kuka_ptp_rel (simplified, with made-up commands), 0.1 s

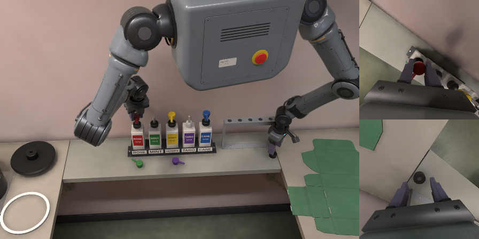R joints -25 38 -29 78 -20 -35 23, 126 -357 55, 0 0 -100, -54 84 0, 55. L joints -16 34 -22 109 -32 -65 -101, 324 251 238, 25 5 -97, 22 -98 1, 31. Torso joints 764. Base. Camera -826 390 1336, 69 -20 -70, -27 -96 1

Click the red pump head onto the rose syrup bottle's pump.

R: PTP_REL {A1 0.81, A2 -0.70, A3 -0.63, A4 -1.70, A5 0.57, A6 0.73, A7 -0.90}
L: PTP_REL {A1 -0.08, A2 -0.45, A3 1.01, A4 0.40, A5 -1.37, A6 -0.52, A7 0.35}
L: GRIP(0.0)
